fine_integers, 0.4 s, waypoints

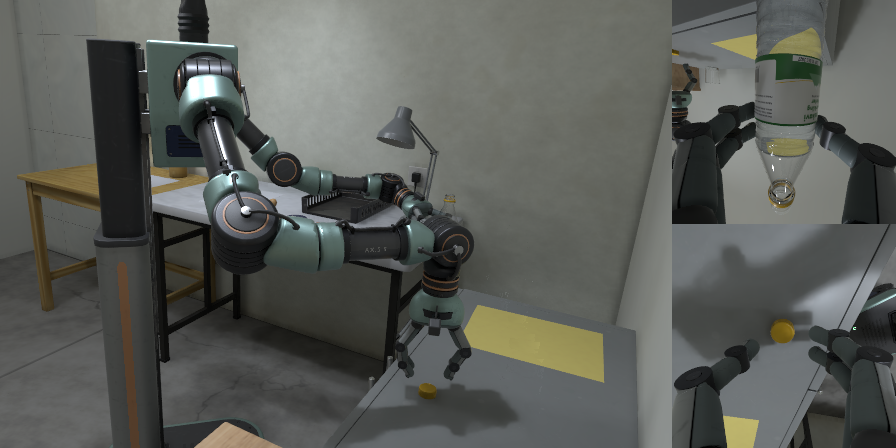R 423 -523 853, 0 1 -100, -89 45 1, 50, tips 0 -34 146, 12 33 147, -12 33 147. L 676 -68 952, 32 -91 -26, 94 33 -1, 51, tips 0 36 145, 12 -33 146, -12 -33 147. Camera 30 -1219 1342, 28 92 -29, 96 -27 5
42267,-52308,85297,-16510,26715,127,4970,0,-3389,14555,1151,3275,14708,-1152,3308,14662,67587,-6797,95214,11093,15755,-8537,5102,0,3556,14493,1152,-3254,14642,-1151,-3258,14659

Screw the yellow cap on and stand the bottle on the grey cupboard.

42176,-52347,82323,-16826,26553,45,3903,0,-2917,14455,1152,2807,14608,-1152,2893,14607,67602,-6831,95273,11085,15742,-8544,3614,0,1608,14024,1151,-1756,14321,-1152,-1744,14349
